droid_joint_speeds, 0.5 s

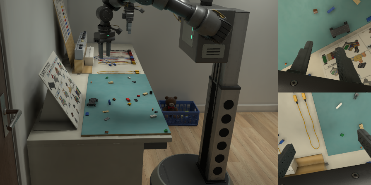R joints -29 136 32 123 -62 29 154, 424 -378 324, 0 0 -100, 0 100 0, 110. L joints 118 2 -123 76 -65 35 120, 587 74 274, -1 0 -100, 70 71 -1, 41. Torso joints 761. Base. Camera 609 1610 668, -13 -92 -36, -99 12 4

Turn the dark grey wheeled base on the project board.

[0.00, 0.00, 0.00, 0.00, 0.00, 0.00, 0.00, 0.00, -0.39, -0.10, -0.21, -0.59, 0.07, -0.03, -1.85, 0.62, 0.001, 0.000, 0.000, 0.000]
